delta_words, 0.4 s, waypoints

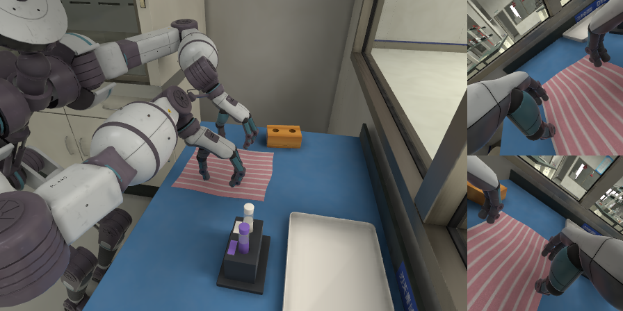R -41 545 670, 0 100 0, 97 0 -22, 60, tips 21 18 153, 34 98 155, 9 98 155. L 4 545 866, 0 100 0, -97 0 26, 60, tips 22 -18 153, 33 -98 155, 9 -98 155. Base. Camera 1411, 0 57 82, 100 0 0

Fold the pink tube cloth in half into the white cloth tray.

R left 4 down 20 near 4t500500500i500500500m500500500 L left 4 down 20 near 6 cw 1 open 1t500500500i500500500m500501500 B500500500
